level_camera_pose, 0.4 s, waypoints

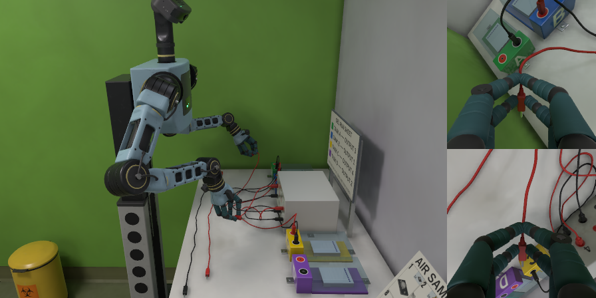R 15 648 1084, 36 92 15, 60 -35 72, 0, tips 19 -3 129, 19 6 131, -19 12 131, -19 -10 131. L 139 636 1677, 62 78 -14, -64 40 -65, 0, tips 18 3 130, 19 -7 132, -19 -11 131, -19 11 131. Base. Camera 763, -1 34 94, 100 2 0
R504662521536592515560465572000t500500500i500500500m500500500r500500500 L535659669562578486436540435000t500500500i500500500m500500500r500500500 B500500500

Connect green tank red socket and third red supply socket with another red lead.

R506662533536592515537471588000t500530476i500456458m500455462r500544461 L541656669582557489460541418000t501469476i500546456m500545461r500456462
